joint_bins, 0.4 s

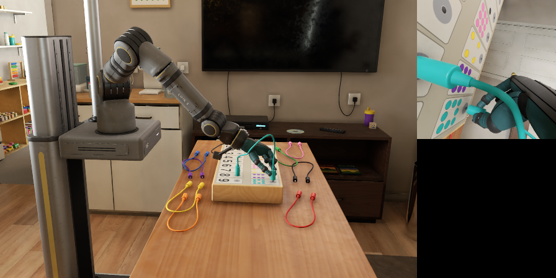R joints 60 54 39 103 -17 -21 -89, 585 -219 86, 50 -59 -63, 76 65 1, 2, tips 14 29 104, 19 48 106, 5 38 53. Torso joints 578. Base. Camera 509 -1278 465, -10 96 -26, 100 10 0

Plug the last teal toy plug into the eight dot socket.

131 129 132 123 127 142 133 0 125 127 129 127 129 129 128 128 128 128 128 128 128
